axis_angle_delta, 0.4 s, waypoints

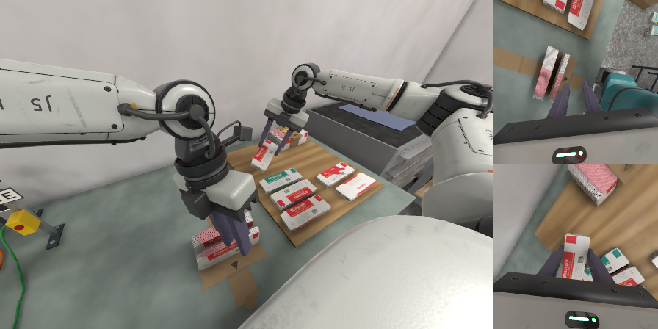R 505 -425 970, 27 15 -95, -83 -47 -31, 57. L 272 -125 991, -24 -9 -97, -91 -33 26, 32. Base. Camera 138 -51 1315, 62 -46 -64, -59 -81 0

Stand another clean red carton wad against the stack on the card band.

right position: -2.5 4.1 0.9; rotation: 0.29 -0.37 0.88 23.7; gripper: 5.4
left position: 0.0 -3.9 2.0; rotation: -0.24 0.39 0.89 25.4
base: 0.0 0.0 0.0
